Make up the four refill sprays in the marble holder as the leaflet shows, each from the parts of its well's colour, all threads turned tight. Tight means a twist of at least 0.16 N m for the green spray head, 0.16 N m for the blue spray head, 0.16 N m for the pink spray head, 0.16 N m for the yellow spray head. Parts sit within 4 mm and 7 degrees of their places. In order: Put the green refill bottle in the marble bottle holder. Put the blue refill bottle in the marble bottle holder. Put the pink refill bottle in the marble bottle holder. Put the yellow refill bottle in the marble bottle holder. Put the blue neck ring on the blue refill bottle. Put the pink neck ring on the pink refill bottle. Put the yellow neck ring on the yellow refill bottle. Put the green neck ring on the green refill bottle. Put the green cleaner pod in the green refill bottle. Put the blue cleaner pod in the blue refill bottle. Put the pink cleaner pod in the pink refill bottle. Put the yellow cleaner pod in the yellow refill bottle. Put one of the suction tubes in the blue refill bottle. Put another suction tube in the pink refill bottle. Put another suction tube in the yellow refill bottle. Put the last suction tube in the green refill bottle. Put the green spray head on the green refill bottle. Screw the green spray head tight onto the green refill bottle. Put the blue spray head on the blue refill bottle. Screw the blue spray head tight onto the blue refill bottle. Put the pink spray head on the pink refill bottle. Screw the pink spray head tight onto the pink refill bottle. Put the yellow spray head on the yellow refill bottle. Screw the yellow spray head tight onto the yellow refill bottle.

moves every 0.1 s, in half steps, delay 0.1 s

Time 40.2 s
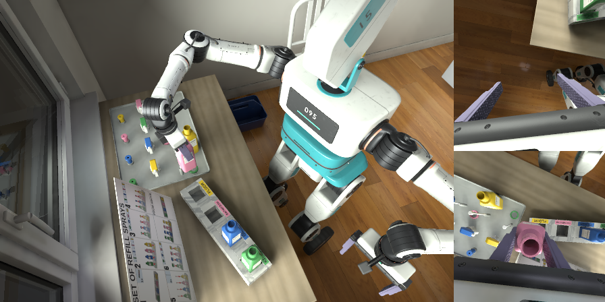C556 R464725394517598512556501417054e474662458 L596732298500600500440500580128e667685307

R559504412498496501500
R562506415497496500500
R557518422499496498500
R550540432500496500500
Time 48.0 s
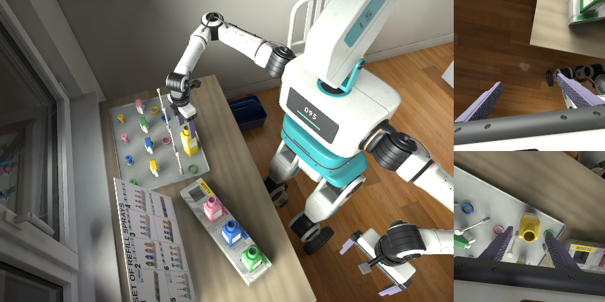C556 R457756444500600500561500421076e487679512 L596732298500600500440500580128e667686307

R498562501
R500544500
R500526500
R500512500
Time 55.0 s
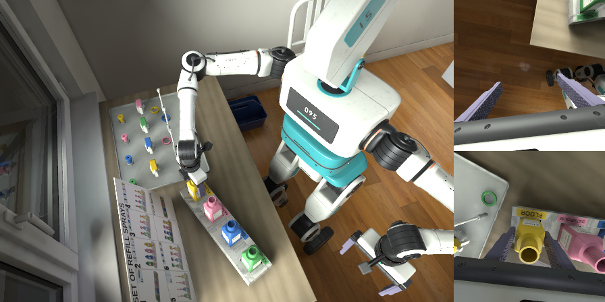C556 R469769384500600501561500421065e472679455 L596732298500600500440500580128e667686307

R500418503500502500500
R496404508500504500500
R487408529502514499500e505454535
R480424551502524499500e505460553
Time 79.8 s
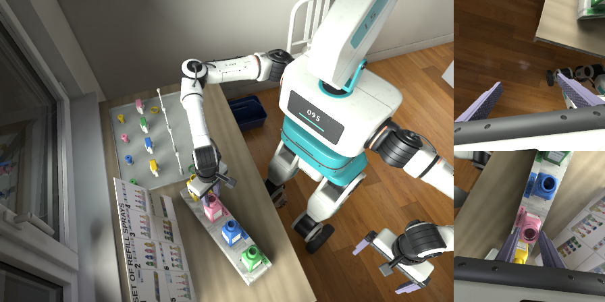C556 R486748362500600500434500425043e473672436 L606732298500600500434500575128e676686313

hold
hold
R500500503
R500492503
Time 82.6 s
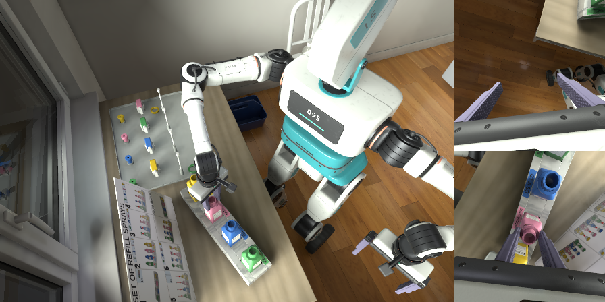C556 R486755362500600500433500425043e473674435 L606732298500600500434500575128e676686313

hold
hold
R500486500
R500460500
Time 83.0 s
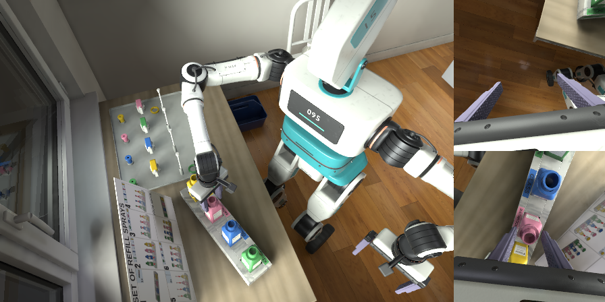C556 R486754362500600500434500425058e473674435 L606732298500600500434500575128e676686313

R491446518500488500500
R474448547500470500500
R461464572500454500500
R452484586500444500500
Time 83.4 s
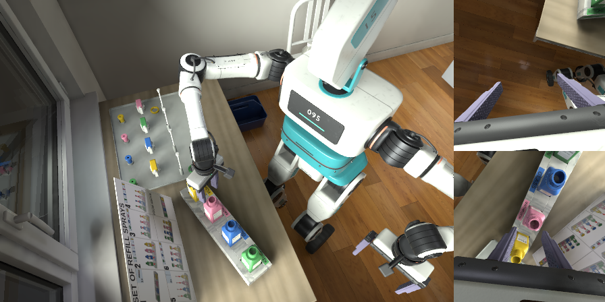C556 R482744368499600500446499416058e472670440 L606732298500600500434500575128e676686313

R449498592502440499500
R449502592502440499500
R449502592500440500500
R449502592501438502500
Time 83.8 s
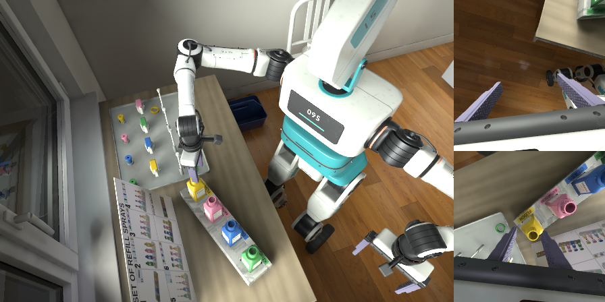C556 R469743391500600499494499400058e469673467 L606732298500600500434500575128e676686313

R449502592503438500500e510506585
R449500592503438500500
R449500592500438500500
R447502593500440500500
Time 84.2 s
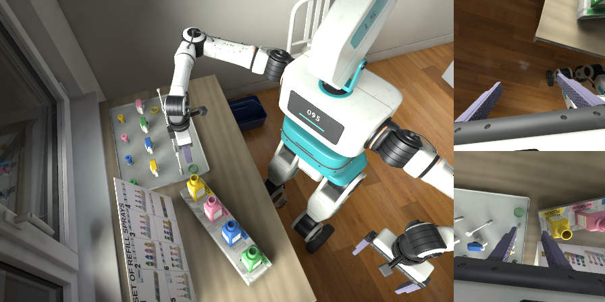C556 R460743409500600499535500406058e471674482 L606732298500600500434500575128e676686313

R447502593503440500500
R449500592503438500500
R449500592501438502500
R449502592501438502500
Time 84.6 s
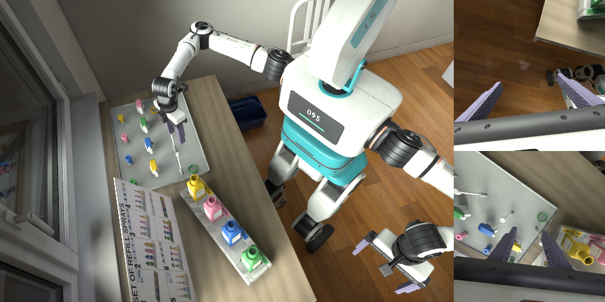C556 R448743430500600500573500432058e477679498 L606732298500600500434500575128e676686313

R449502592500438500500
R449502592500438500500
R449500592501438502500
R449500592501438502500
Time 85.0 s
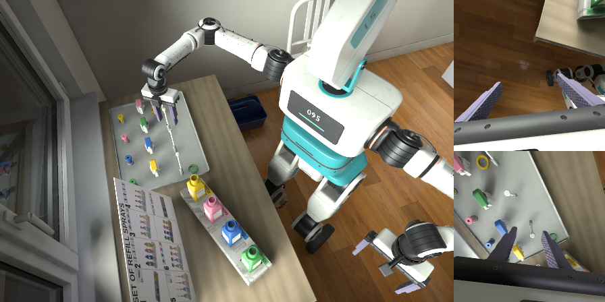C556 R436744453500600499598500478058e485683510 L606732298500600500434500575128e676686313

R447502593503438500500
R447502593503438500500
R449500592501440502500
R449500592501440502500
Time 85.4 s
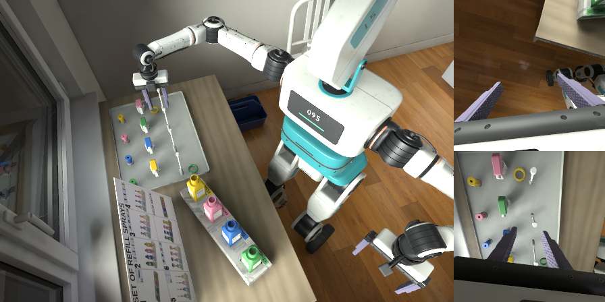C556 R426744471501600500598500519058e487684513 L606732298500600500434500575128e676686313

R449502592501438502500
R449502592501438502500
R449512589501440502500
R453528581501444502500
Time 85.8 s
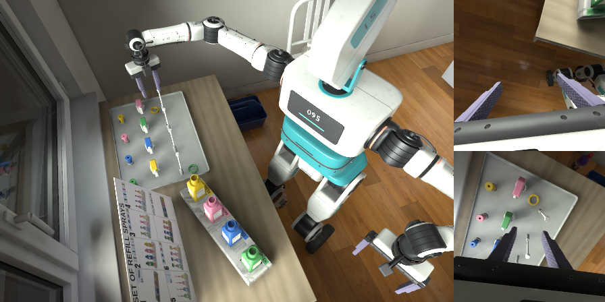C556 R415744492501600499580500561058e487684513 L606732298500600500434500575128e676686313

R461548566501454502500e481494477 Le500502500
R470568545503468503500
R480580527503482503500
R493588511501492502500
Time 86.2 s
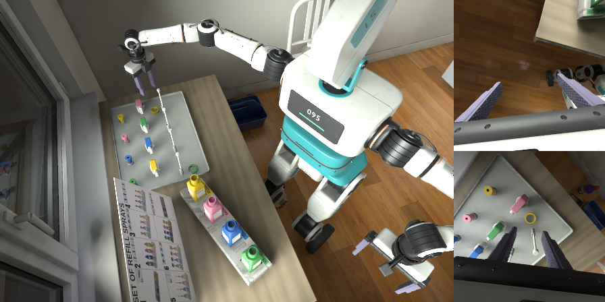C556 R408759505501600500557500582058e482684507 L606732298500600500434500575128e676686313

R496586501
R497586500
R499574498
R500556500
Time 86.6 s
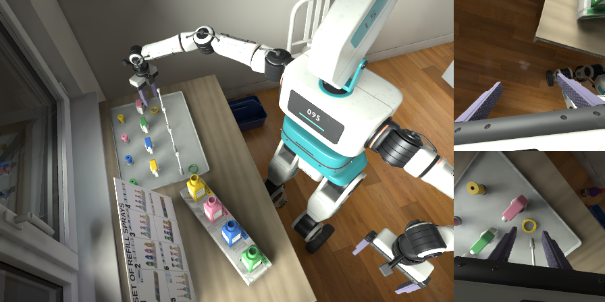C556 R407776506500600500556500583058e480688504 L606732298500600500434500575128e676686313

R500534500
hold
hold
hold
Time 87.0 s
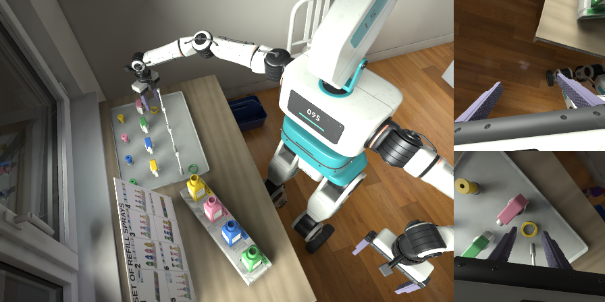C556 R407782505500600500556500583058e479691501 L606732298500600500434500575128e676686313

hold
R500516500
R502532499
R502536499
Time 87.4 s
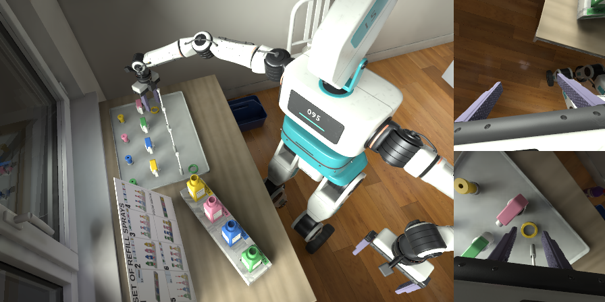C556 R407785505500600500556500583058e478693500 L606732298500600500434500575128e676686313

R500530500
R500522500
R500516500
R499510498
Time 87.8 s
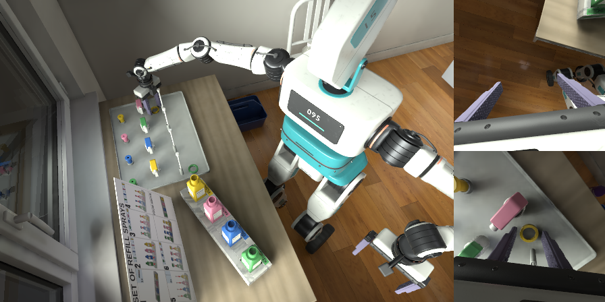C556 R407790505500600500556500583058e477695498 L606732298500600500434500575128e676686313

hold
hold
hold
R500500500500498500460
R501500502500498500460
